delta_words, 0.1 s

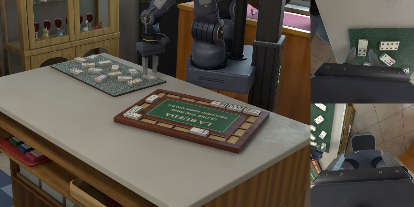R 64 397 2301, 0 100 0, 35 0 93, 110. L -5 668 1981, 0 100 0, -81 0 -59, 37. Base. Camera 713, 1 38 92, 100 -3 0

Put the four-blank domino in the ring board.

R right 0 tipaway 0 L down 12 near 1 cw 1
